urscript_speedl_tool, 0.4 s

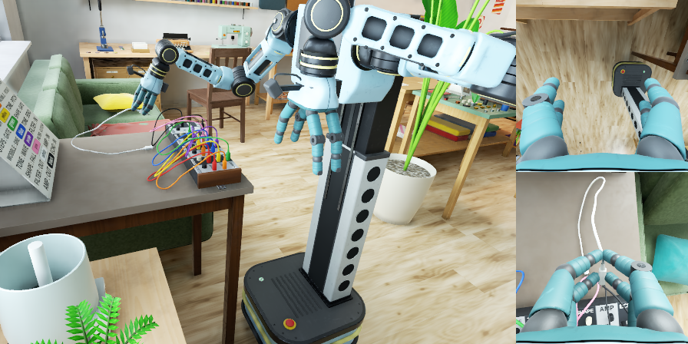R -388 380 1163, -45 89 -7, -36 -11 93, 0, tips 19 -5 132, 19 7 132, -19 11 131, -19 -11 130. L 103 233 555, 0 100 0, -43 0 90, 112, tips 19 66 131, 19 -66 131, -19 -66 131, -19 66 131. Base. Camera 525, 4 46 89, 100 -8 0

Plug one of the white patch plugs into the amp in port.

speedl(in_tool([-0.074, 0.009, -0.155, -0.04, 0.97, 0.14]), a=5) # right
rq_move(255) # right
set_thumb([0.000, 0.000, 0.000]) # right
set_index([0.000, 0.000, 0.000]) # right
set_middle([0.000, 0.000, 0.000]) # right
set_ring([0.000, 0.000, 0.000]) # right
speedl(in_tool([0.001, 0.000, 0.000, 0.00, 0.00, 0.00]), a=5) # left
rq_move(0) # left
set_thumb([0.000, 0.000, 0.000]) # left
set_index([0.000, 0.000, 0.000]) # left
set_middle([0.000, 0.000, 0.000]) # left
set_ring([0.000, 0.000, 0.000]) # left
set_base([0.000, 0.000, 0.000])
